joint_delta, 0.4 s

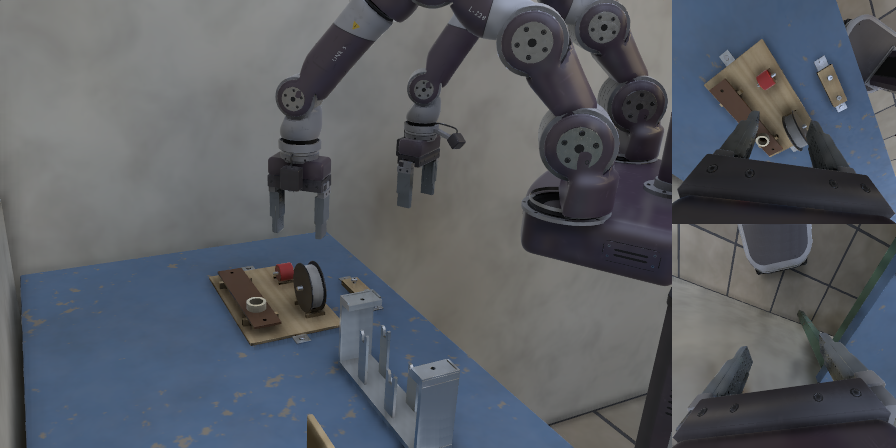R joints -26 32 14 103 0 31 26, 413 -17 106, 0 0 -100, 0 100 0, 94. L joints 19 30 17 93 0 40 87, 459 327 131, 0 0 -100, -96 -26 0, 67. Torso joints 718. Base. Camera -167 1170 550, 51 -78 -37, -83 -56 3

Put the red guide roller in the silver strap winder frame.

L458590487406497512896496 B500500500
